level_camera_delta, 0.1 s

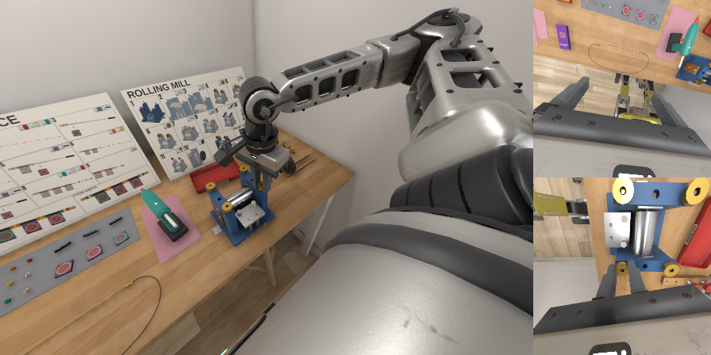R -12 332 295, 0 100 0, -80 0 60, 21. L -353 113 18, 0 100 0, 76 0 64, 110. Base. Head -40 46. Camera 464, 0 72 69, 100 0 0

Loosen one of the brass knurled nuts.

R500500500500444500479 L500500500 B500500500
